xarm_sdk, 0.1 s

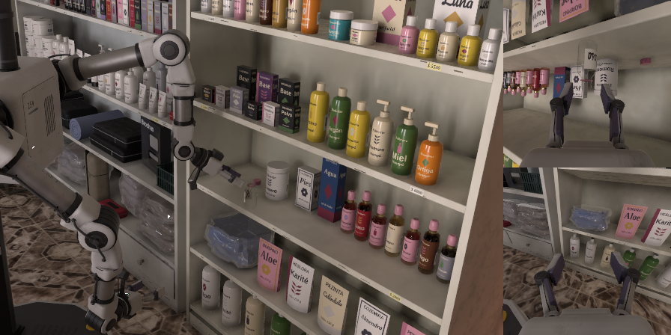R 396 74 484, 44 89 -10, 90 -42 14, 78. L 637 314 766, 80 26 -55, -31 95 0, 48. Camera 756 -1383 1508, -4 92 -38, 100 6 4
right.set_servo_cartesian([396.0, 74.0, 483.6, 126.4, -80.0, 118.1])
right.set_gripper_position(687)
left.set_servo_cartesian([637.2, 313.6, 766.4, -179.5, 56.7, -161.3])
left.set_gripper_position(422)

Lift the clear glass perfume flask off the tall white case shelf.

right.set_servo_cartesian([396.0, 74.2, 483.8, 126.2, -80.0, 118.3])
left.set_servo_cartesian([669.8, 322.6, 757.4, -179.5, 59.6, -161.3])
left.set_gripper_position(408)
